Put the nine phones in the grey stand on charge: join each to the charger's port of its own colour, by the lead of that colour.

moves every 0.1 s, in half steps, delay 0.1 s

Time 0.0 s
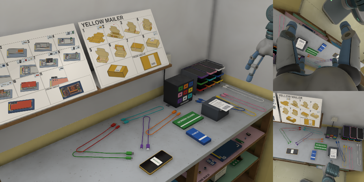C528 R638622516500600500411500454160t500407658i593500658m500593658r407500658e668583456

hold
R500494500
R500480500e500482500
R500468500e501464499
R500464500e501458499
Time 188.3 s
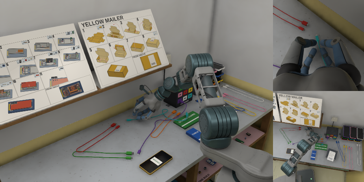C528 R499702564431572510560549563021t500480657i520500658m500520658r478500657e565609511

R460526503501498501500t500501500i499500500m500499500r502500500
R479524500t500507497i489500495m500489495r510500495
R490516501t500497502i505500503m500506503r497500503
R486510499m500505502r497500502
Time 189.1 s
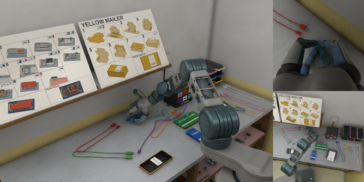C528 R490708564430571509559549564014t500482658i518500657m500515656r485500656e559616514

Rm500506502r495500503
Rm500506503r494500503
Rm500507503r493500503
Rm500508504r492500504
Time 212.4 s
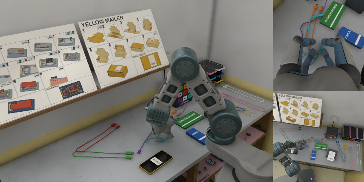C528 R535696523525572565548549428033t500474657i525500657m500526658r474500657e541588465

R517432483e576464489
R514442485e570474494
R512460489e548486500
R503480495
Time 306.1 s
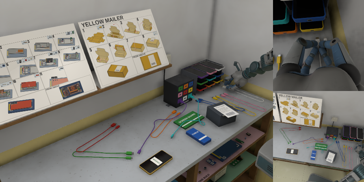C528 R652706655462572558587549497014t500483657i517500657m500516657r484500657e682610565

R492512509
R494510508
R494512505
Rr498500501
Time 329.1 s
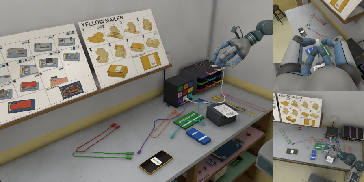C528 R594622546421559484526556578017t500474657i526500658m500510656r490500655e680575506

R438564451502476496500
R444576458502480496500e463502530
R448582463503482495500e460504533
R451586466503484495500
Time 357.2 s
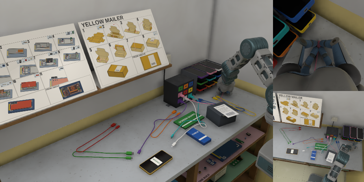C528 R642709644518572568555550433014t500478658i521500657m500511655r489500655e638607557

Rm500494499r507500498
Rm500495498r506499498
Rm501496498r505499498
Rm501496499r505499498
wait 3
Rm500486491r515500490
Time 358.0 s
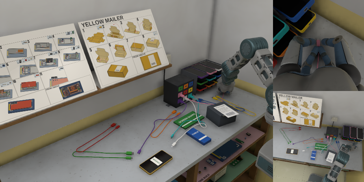C528 R642709644518571568555550433017t500474658i526500657m500510657r490500656e638607557

Rm500485490r516500490
hold
Rm500486491r515500491
hold
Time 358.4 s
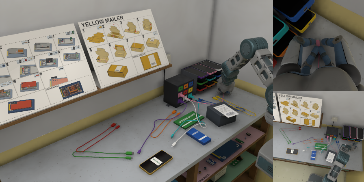C528 R642709644518571568555550433017t500474658i526500657m500509655r490500655e638607557

Rm500486492r514500491
hold
hold
Rm501487492
Rm501487492
Rm501487492r514499492
Rm501487492r514499492
Rm500485491r515500491
Rm500481488r519500488
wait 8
R501504499
R501500499r518500488
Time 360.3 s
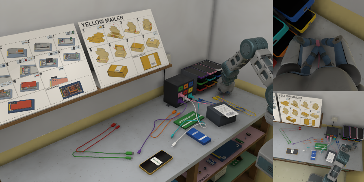C528 R642709644518571568555550433017t500474658i526500657m500509655r491500655e638607557

R501494499
R501488499
R501486501m500482488
R501490501
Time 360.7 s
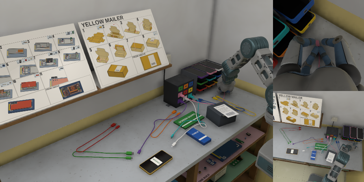C528 R642708644518572567555550433017t500474658i526500657m500509655r491500655e639606556

R500496500
hold
hold
Rm500484489r516500489
Rm500483489r517500489
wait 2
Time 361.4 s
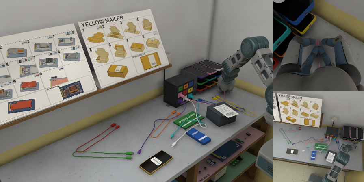C528 R642707644518572567555550433017t500474658i526500657m500509655r491500655e639605556

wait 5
R500508500
R500514500
R500512500
R500506500
R500504500
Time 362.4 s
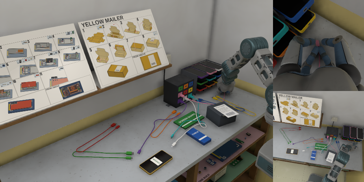C528 R642709644518572567555549432017t500474658i526500657m500509655r491500655e638606557

hold
hold
R500500500t500505500i495500500m500505502r495500502
R500498500
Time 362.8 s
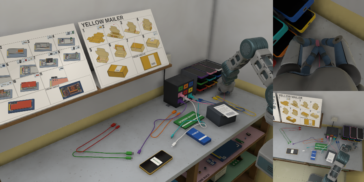C528 R642709644518572567555550433017t500474658i526500657m500509655r490500655e638607557

R500496500t500505500m500504502r496500502
R500494500t500505500i495500500
Rt500505500i495500500m500502501
Rt500505498i492500497m500493497r507500497
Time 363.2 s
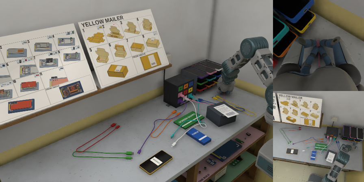C528 R642708644518572567555549432014t500480658i520500657m500513657r487500657e639606556

R500500503500492500500t500502500i498500500m500504500r496500500
R501500504500484500500
R503502503500480500500t500499501
R503502503500478500500m500503501
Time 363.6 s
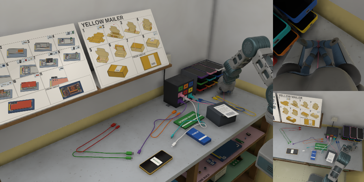C528 R643708645513572568560549437013t500483657i517500657m500515657r485500657e641605557

R500504506500482500500r498500501
R499506508500488500500
R499510508m500503502r497500502
R500514506
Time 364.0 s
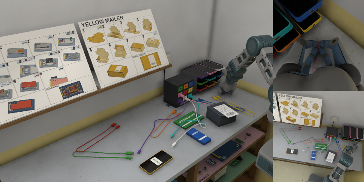C528 R642708646506572570567549444013t500483658i517500657m500515656r485500656e646604558

R500514503m500505503r495500503
Rm500506503r494500503
Rm500507503r493500503
Rm500508504r492500504
Rm500509504r491500504
hold
Rm500510504r490500504
Rm500511505r489500505
Rm500512505r488500505
R500512500m500513505
Rr487500505
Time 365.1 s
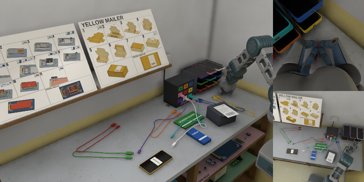C528 R642708646505571570567550444012t500483658i517500657m500514656r486500656e646605558

Rm500514505r486500505
Rm500514505
Rm500515506r485500506
hold
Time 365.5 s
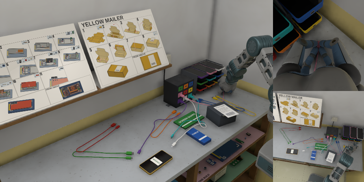C528 R642708646505571570567550445013t500483658i517500657m500515656r485500656e646605558

Rm500515506r485500506
Rt500495500i505500500m500506504r494500504
Rt500491500i509500500m500485494r515500494
hold
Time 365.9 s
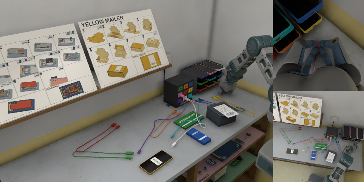C528 R642708646505571570567550445015t500481658i519500657m500515657r485500657e646605558

Rm500488495r512500495
Rm501494498r506499498
Rm501495498r505499498
Rm501496498r504499498
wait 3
Rm500487492r513500492
Rm500483490r517500490
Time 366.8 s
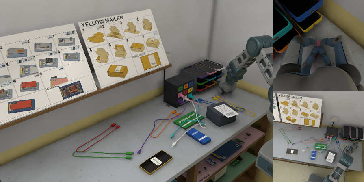C528 R642709646505571570567550444017t500474658i526500657m500510656r490500656e646605558

hold
Rm500484490r516500490
hold
Rr515500491
hold
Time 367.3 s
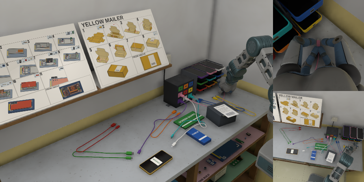C528 R642709646505571570567550444017t500474658i526500657m500510656r490500656e646605558

hold
hold
Rm500485491
Rr516500491
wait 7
R500502500
R500498500
R500492500
R500486500
R500486500
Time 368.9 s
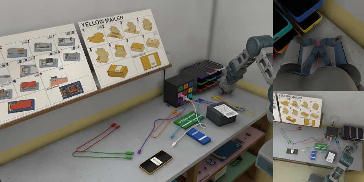C528 R642708646505572569567549444017t500474658i526500657m500510656r490500656e646605558

R500492500
Rr515500491
hold
hold
R504474496
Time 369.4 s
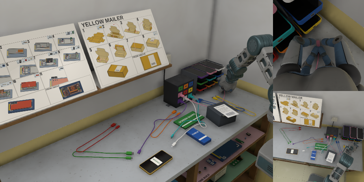C528 R642707646505572569567549444017t500474658i526500657m500510656r490500656e646603557

R508448491
R508426479501494501500
R507416472503486500500e540438449
R506408465503480500500
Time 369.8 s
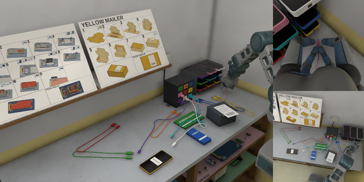C528 R643697644504571570567550445017t500474658i526500657m500510656r490500656e649596552

R504402459503474500500
R501398456506470500500
R500398455506470500500
R500400455504470502500
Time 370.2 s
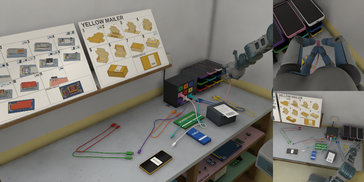C528 R644676636492569572576551460017t500474658i526500657m500510656r490500656e659583536

R497400454504470502500
R492404448504468502500
R487408442504468502500
R478414436504466502500e542492423
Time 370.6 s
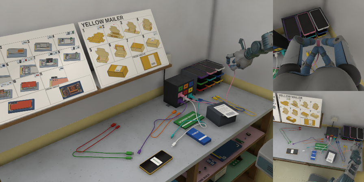C528 R643655626476566571582553479017t500474658i526500657m500510656r490500656e669576518

R470422430503466503500e538498429
R466426428503466503500
R462428427503466503500
R461428425503466503500
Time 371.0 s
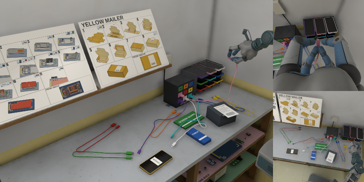C528 R636638611458563565584554501017t500474658i526500657m500510656r490500656e677575502

R461428425503466503500
R461428425501466504500
R459430427501464504500
R456434426500464503500
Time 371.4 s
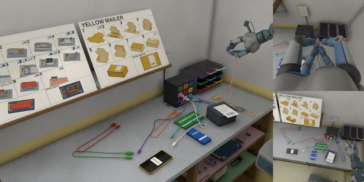C528 R628623595443561555580556522017t500474658i526500657m500510656r490500656e681577491

R448440426500464503500
R438452427501464501500
R428464428501464501500
R419478430500464503500
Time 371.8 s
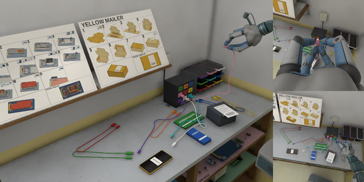C528 R617610579430560540571556541017t500474658i526500657m500510656r490500656e684577490

R413488435500466503500
R410496438499466501500
R410498438499468501500
R410500438500468500500
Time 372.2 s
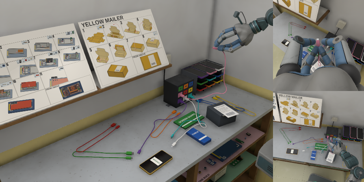C528 R598607564422559521558557558017t500474658i526500657m500510656r490500656e682577494

R410500438501468501500
R409502439500468500500
R409504442500470500500
R407512446500472500500
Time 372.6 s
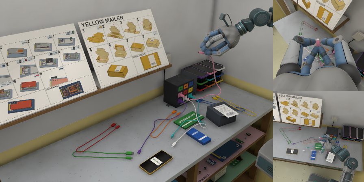C528 R579607550419559502544557570017t500474658i526500657m500510656r490500656e675576501

R405522450500474500500
R405532456500478500500
R407540462500480500500
R409548466500482497500
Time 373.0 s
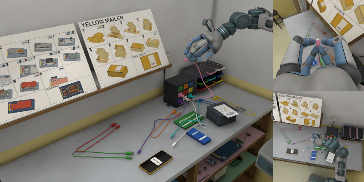C528 R559612539421560487530556577017t500474658i526500657m500510656r490500656e663575509

R410554473500486497500
R409558476500488497500
R411558475503488497500
R414558478503488497500
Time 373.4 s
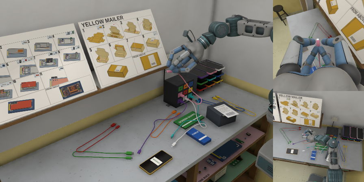C528 R539623532425562477522556580017t500474658i526500657m500510656r490500656e647577515

R415562479503488497500
R424572487502490496500
R434580492502492496500
R449588500502496496500
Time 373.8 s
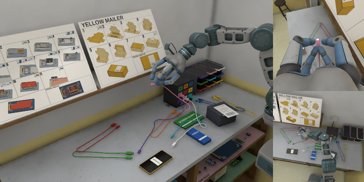C528 R519639527430565471515554583017t500474658i526500657m500510656r490500656e625585521

R460592506503498497500
R470594511503498497500
R477596513502498496500
R481598514502500496500
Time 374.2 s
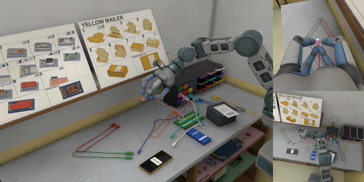C528 R511657528432567470514552584017t500474658i526500657m500510656r490500656e616591524

R481596514502500496500
R481594512503500495500
R485592510
R490586509
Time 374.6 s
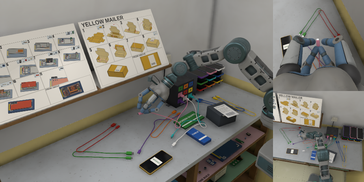C528 R507678531435570470516551585017t500474658i526500657m500510656r490500656e607601528

R494582511501500499500
R495580507503500497500
R497576505
R496566504
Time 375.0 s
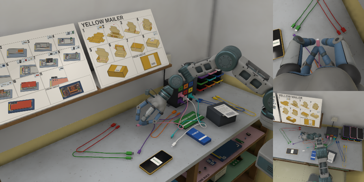C528 R505698533436572471516549586017t500474658i526500657m500510656r490500656e599613531

R491552502
R489534496
R490518495
R496508498
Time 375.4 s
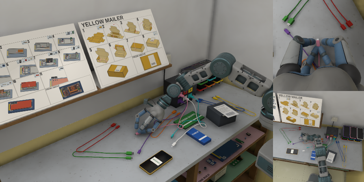C528 R504708533436572471517549586017t500474658i526500657m500510656r490500656e597618532

hold
hold
hold
hold
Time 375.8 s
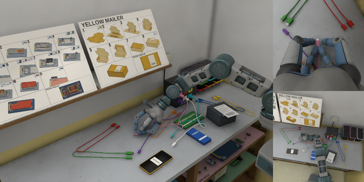C528 R503709533436572472517549586017t500474658i526500657m500510656r490500656e596619532

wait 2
Ri499500500m500519502r481500502
Rm500522502r478500502
Rm500525502r476500502
Rm500518502r481500502
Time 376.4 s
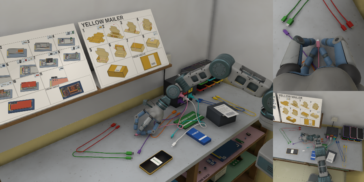C528 R503708533436571472516549586027t500474658i526500657m500520655r481500655e596619532

Rm500514503r484500503
hold
Rm500511504r487500504
R503508500m500511505r487500505
R503506500
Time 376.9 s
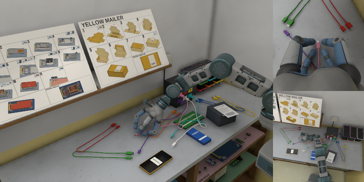C528 R503707533436571472516549586033t500474658i525500657m500526655r474500654e596619532

R503504500m500510505r488500505
R506494500r489500505
R510478502m500507504r491500504
R515468505r494500503
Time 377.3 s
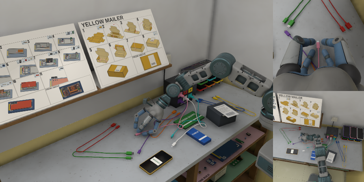C528 R503706533436571472516549586038t500474658i525500657m500531658r469500658e597617532

R521466508m500495499r504500500
R518478508m500491497r509500498e521482506
Rr510500497e512496505
R503500500499500499500
